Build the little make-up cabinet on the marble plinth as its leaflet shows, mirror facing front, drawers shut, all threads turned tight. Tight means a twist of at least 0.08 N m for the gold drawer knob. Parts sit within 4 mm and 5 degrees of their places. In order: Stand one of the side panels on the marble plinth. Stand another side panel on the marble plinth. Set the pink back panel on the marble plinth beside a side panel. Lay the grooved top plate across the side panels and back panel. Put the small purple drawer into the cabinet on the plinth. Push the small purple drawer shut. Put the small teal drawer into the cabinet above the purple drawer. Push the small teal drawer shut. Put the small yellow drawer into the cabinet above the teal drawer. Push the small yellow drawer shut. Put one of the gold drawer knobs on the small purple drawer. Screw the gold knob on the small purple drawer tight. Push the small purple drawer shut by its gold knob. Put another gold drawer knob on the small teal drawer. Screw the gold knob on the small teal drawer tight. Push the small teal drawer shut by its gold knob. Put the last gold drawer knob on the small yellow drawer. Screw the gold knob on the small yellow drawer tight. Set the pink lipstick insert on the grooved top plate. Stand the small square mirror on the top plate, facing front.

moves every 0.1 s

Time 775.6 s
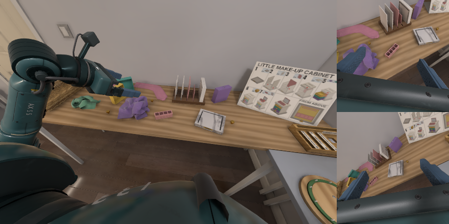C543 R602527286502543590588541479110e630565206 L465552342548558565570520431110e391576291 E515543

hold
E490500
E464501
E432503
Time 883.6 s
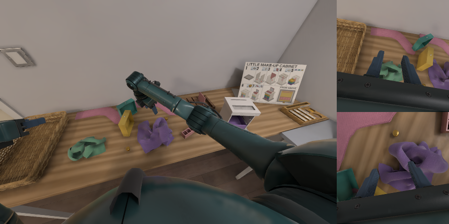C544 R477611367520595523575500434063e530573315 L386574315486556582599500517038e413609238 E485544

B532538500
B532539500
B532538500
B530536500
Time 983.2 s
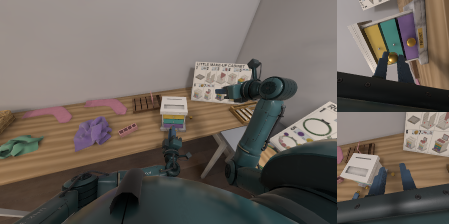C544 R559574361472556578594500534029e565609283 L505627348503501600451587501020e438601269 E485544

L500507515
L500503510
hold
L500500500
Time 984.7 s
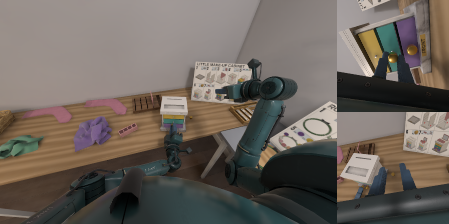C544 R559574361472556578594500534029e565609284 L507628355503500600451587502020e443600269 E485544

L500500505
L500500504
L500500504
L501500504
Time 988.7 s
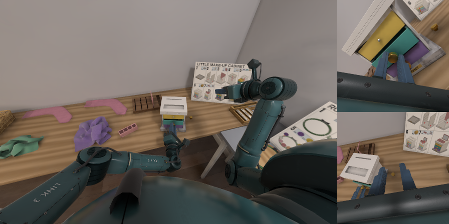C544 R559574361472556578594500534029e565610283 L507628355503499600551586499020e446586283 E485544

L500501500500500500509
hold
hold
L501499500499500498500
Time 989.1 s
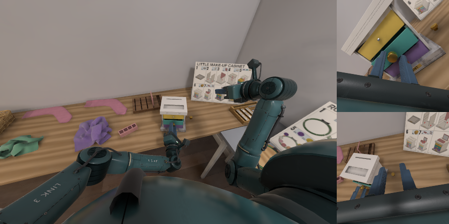C544 R559574361471556578594500534029e565610283 L507628355503499600551586499029e446586283 E485544

L501499500499501489500
L500499500499501478500
L500500500498500465500
L501500500498500454500
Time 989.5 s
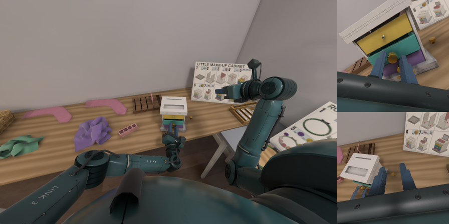C544 R559574361471556578594500534029e565610283 L507628355504500600580560497029e444588281 E485544

L500500500498500450500
L499500500498500449500e496511491
L500500500498500449500
L501500500498500450500
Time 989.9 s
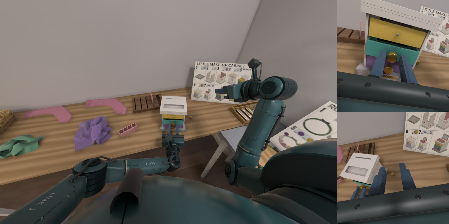C544 R559574361471556578594500534029e565609283 L507628355504500600599489496029e443593277 E485544

L499500500498500449500
L499500500498500449500e499509491
L500500500498500449500
L501499500498500449500
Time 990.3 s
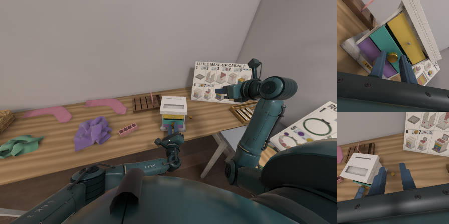C544 R559574361472556578594500534029e565609283 L507628355504500600565424498029e442598273 E485544

L500500500498500449500
L500500500498500450500e501507492
L500500500498500450500
L500500500498500449500
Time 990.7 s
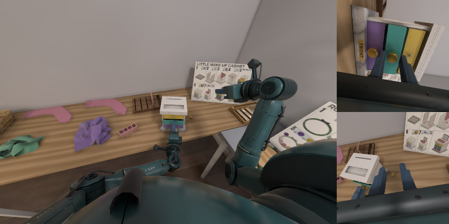C544 R559574361471556578594500534029e565609283 L507627355504500600497400500029e443601269 E485544

L500501499498500449500
L499500500498500449500e501505493
L500499500498500449500
L500500500498500449500
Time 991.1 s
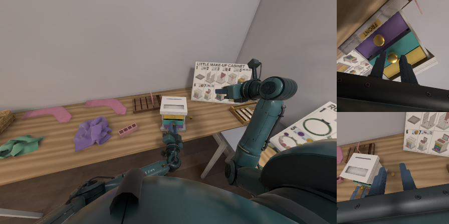C544 R559574361471556578594500534029e565609283 L507628355503500600429429502029e444604265 E485544

L500500500498501449500
L500500500498501451500
L500500500498500460500e501503496
L500500500499500470500
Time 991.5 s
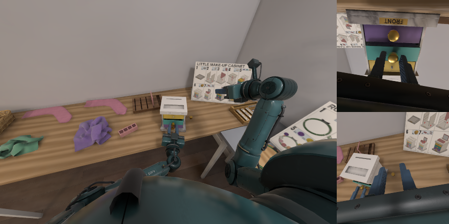C544 R559574361471556578594500534029e565609284 L507628355504500600401486504029e445606261 E485544

L500499500500500484500
L500500500500500495500
hold
hold
L500500500500501500486
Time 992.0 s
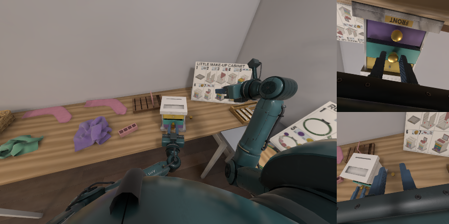C544 R559574361472556578594500534029e565609284 L507627355504499600400495504029e445606261 E485544

L500500500500501502500
L500500500500501511500
L500500500501500524500
L500500499502500538500
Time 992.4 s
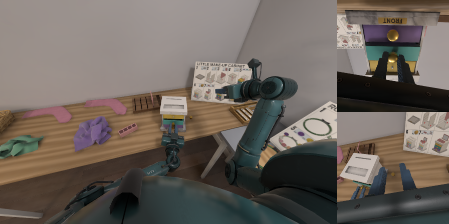C544 R559574361472556578594500534029e565609284 L507627355505499600404472505020e444606262 E485544

L501500499503499549494
L500500500503499553500e498493510
L500500501503499554500
L499500500503500554500
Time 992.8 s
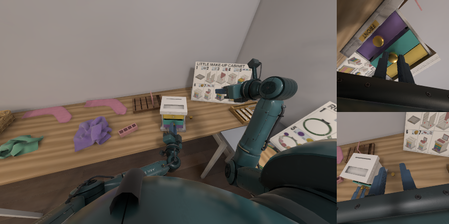C544 R559574361472556578594500534029e565609284 L507628355505499600452412502020e443604265 E485544

L500500500503500555500
L500500500503499554500e499491511
L500500500503499555500
L500500500503500554500
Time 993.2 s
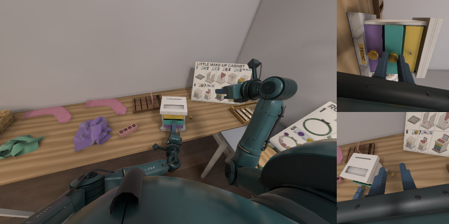C544 R559574361472556578594500534029e565609283 L507628355505500600530405498020e442600269 E485544

L500500500503500554500
L500499500503499554500e500490512
L500499500503499555500
L500500500502500555500
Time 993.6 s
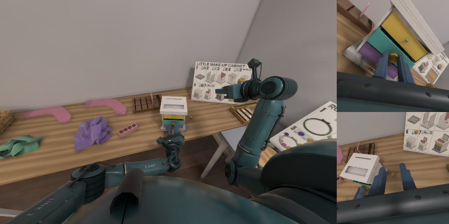C544 R559574361472556578594500534029e565609284 L507627355504499600589455496020e442596274 E485544

L500500500502500555500
L500500500502500555500e503487512
L500500500503500554500
L500500501503500554500
